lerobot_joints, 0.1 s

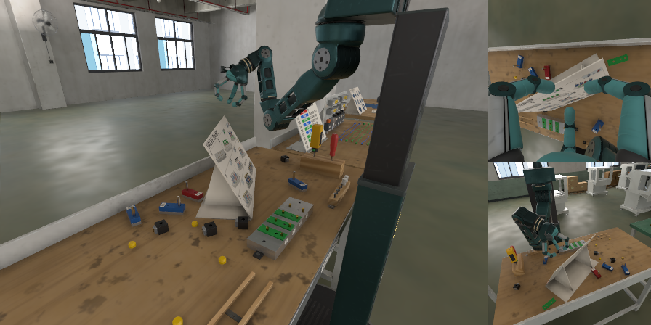R joints 23 44 118 74 -113 158, 510 -12 330, 23 33 -92, -43 -81 -40, 50, tips 0 -34 138, 29 17 138, -29 17 138. Torso joints 715. Base. Camera -185 772 493, 56 -73 -38, -79 -61 1
{"j1.pos": 22.6, "j2.pos": 43.6, "j3.pos": 118.3, "j4.pos": 74.0, "j5.pos": -112.9, "j6.pos": 157.6, "grip.pos": 34, "thumb_x.pos": 0.0, "thumb_y.pos": -33.6, "thumb_z.pos": 138.0, "index_x.pos": 28.7, "index_y.pos": 16.6, "index_z.pos": 138.0, "middle_x.pos": -28.7, "middle_y.pos": 16.6, "middle_z.pos": 138.0, "t1.pos": 714.9, "forward.pos": 0.0, "left.pos": 0.0, "turn_left.pos": 0.0}

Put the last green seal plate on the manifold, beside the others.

{"j1.pos": 24.9, "j2.pos": 43.6, "j3.pos": 113.0, "j4.pos": 64.8, "j5.pos": -113.2, "j6.pos": 149.6, "grip.pos": 34, "thumb_x.pos": 0.0, "thumb_y.pos": -33.6, "thumb_z.pos": 138.0, "index_x.pos": 28.8, "index_y.pos": 16.6, "index_z.pos": 138.6, "middle_x.pos": -28.8, "middle_y.pos": 16.6, "middle_z.pos": 138.6, "t1.pos": 714.9, "forward.pos": 0.0, "left.pos": 0.0, "turn_left.pos": 0.0}
